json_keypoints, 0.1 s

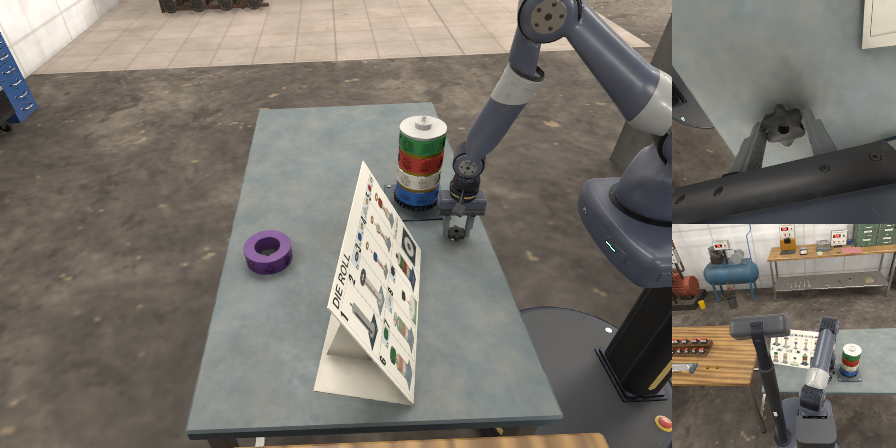R 425 -129 24, 0 0 -100, 100 -8 0, 45. Base. Camera 742 736 815, 0 -76 -65, -100 3 -4
{"arm": {"points": [425.8, -129.1, 143.8, 393.0, -126.5, 24.0, 457.6, -131.9, 23.7]}, "base": [0.0, 0.0, 0.000]}

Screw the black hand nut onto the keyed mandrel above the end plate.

{"arm": {"points": [426.7, -129.8, 154.5, 398.3, -127.2, 34.7, 453.4, -131.9, 34.4]}, "base": [-0.3, 0.0, 0.000]}
